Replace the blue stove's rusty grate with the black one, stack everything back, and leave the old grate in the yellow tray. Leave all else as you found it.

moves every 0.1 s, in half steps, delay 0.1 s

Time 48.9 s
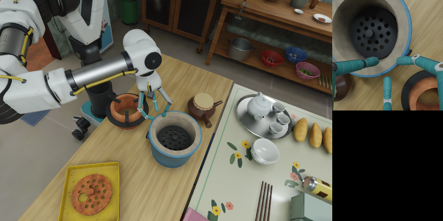C552 R501654364523597489408525531036t500476699i522512699m479512699e412590322

R378492588500470513500
R382498585501472512500
R387502583501476512500
R399510576500480509500
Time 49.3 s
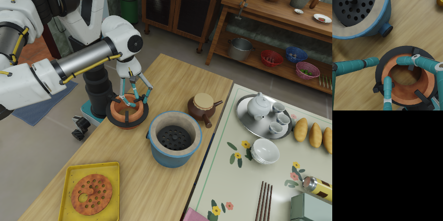C552 R481653378519598492403520516036t500476699i522512699m479512699e406589321

R413516565501484507500
R436522549500488504500e485506499
R457522535500492504500
R477516520
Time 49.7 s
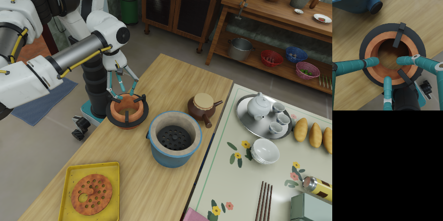C552 R467656387516599494402516507036t500476699i522512699m479512699e404590321

R489508510501498503500
R496502505
hold
hold
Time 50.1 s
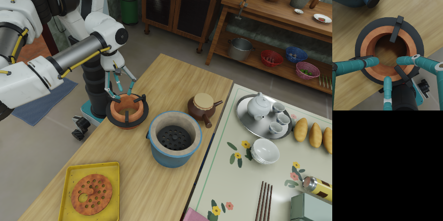C552 R465658389515599494401515506036t500476699i522512699m479512699e404590321

hold
hold
hold
R501500503
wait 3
R502506501t500496500i503502500m497502500
R504512502501500503500t500491500i507504500m492504500
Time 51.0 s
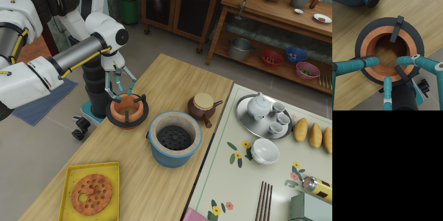C552 R465658389515599495401515506036t500476699i522512699m479512699e404590321

R507522499502500505500t500486500i512507500m488507500
R509530500502500510500t500484500i514508500m485508500
R512536499503500512500t500483500i516509500m485509500
R512540497505500513500t500483500i516509500m484509500
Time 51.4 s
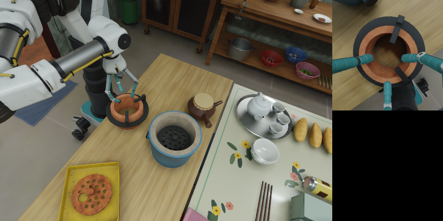C552 R466661388512599495401513506063t500461699i533519699m467519699e404592321

R512544497506500514500t500483500i516509500m484509500
R510544498506500514500t500483500i515509500m484509500
R509542500506500512500t500483500i515509500m485509500
R506540501503500508500t500483500i515509500m485509500
